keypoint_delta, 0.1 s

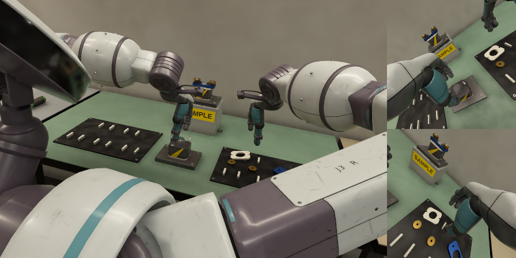R 252 431 888, 7 100 6, 7 -7 100, 68, tips 21 14 153, 34 102 155, 9 102 155. L -4 440 881, -2 100 0, -28 0 -96, 63, tips 22 -16 154, 30 -98 155, 6 -99 155. Base. Camera 1412, 4 44 90, 100 -9 0

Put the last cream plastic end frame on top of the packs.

R492536524483496485495504493t500500500i500500500m500500500 L477468501490503506505497515t500503500i500496500m500496500 B500500500
